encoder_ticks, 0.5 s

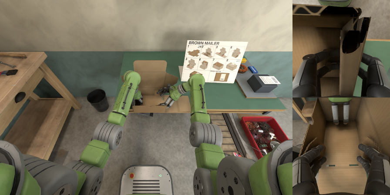R joints 9 0 66 26 86 -121 37, 553 -99 48, 1 70 -71, 100 -1 1, 88, tips 18 -52 147, 18 52 147, -18 51 147, -18 -50 147. L joints -14 7 52 43 43 -126 -31, 556 81 0, 1 2 -100, 0 100 2, 5, tips 18 12 129, 18 -9 129, -18 -9 129, -18 12 129. Torso joints 665. Base. Head 0 54. Camera 104 -1 702, 58 0 -81, 0 -100 0
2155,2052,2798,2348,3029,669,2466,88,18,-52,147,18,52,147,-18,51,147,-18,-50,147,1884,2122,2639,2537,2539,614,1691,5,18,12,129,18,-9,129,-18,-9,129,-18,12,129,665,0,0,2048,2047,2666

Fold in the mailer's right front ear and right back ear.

2248,2148,2702,2262,3136,620,2385,94,18,-55,146,18,55,146,-18,52,146,-18,-54,147,1884,2128,2625,2529,2534,621,1687,0,18,6,125,18,2,123,-18,2,123,-18,-2,122,665,0,0,2048,2047,2666
